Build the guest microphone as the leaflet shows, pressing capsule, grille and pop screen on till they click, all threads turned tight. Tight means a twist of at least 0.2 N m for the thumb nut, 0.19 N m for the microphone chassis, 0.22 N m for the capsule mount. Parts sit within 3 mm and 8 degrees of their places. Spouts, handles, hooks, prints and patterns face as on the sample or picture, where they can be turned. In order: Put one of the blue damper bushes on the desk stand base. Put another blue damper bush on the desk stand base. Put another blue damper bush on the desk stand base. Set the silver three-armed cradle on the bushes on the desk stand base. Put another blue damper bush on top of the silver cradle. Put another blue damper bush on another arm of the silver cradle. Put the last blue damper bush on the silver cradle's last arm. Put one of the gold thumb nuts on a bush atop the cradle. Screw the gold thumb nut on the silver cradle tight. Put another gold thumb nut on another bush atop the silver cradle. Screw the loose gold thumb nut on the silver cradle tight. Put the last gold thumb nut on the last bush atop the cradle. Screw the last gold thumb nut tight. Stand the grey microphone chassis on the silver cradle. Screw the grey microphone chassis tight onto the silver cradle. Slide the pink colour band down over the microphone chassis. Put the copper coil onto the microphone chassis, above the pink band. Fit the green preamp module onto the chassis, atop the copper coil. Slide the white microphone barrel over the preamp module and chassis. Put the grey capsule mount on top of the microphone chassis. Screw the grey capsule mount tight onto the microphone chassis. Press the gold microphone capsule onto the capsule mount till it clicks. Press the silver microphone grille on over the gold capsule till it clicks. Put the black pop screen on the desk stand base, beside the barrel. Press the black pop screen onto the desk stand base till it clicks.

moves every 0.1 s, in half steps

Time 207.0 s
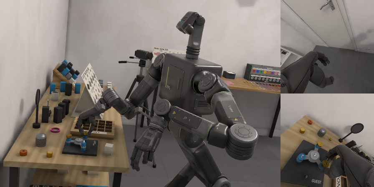C515 R455654598499600499401499512018t515528624i524561626m506560626r489543556l478542551e506639663 L521638506500600500552500586045t515483624i524423626m507424626r490460566l478461560e600594485

hold
R502500498
Rt503515496i499491497m500492496
R504500499500492500500t501505499i500497499m500497499
R504500499500484500500t500499500i500501500m500501500
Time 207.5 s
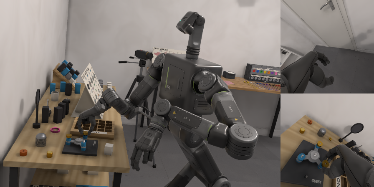C515 R455654598499600499401499510019t515527624i524562626m506561626r489543556l478542551e506639663 L521638506500600500552500586045t515483624i524423626m507424626r490460566l478461560e600594485

R504500499502468498500t500499500i499501500m500501500
R504500499502450498500t500498500i499501500m500502500
R502500498500424498500t500498500i500501500m500502500
R502500500500402498500t500495500i500506499m500506499r500499501l500499501e471470593
R502500502500390500500t500497500i500506499m500507499r500500503
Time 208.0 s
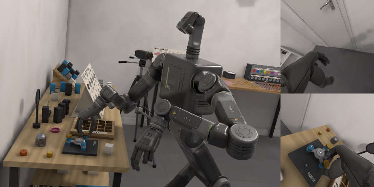C515 R456654598500600501413500451029t515523624i524567626m506567626r490542557l478541551e502636676 L521638506500600500552500586045t515483624i524423626m507424626r490460566l478461560e600594485

R502498502500390500500t500500499i500504500m500506499r500498506l500499504
R500498502498390498500t500502500i500501500m500502500r500499503
R498498502498392498500m500499500r501497504l501499506
R495498503498392500500r500499505l501500503
R495498503498394500500l500500503e456462484
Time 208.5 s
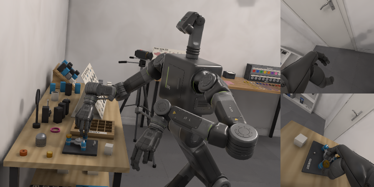C515 R456654598500600501492501400030t515524624i524570625m506570625r490540565l478540557e491623689 L521638506500600500552500586045t515483624i524423626m507424626r490460566l478461560e600594485

R498498502500394500500r500500502l500500502
R500498500500392498500r500500501
R500496500500388498500
R500498500498390500500l501499501
R500498500498390500500
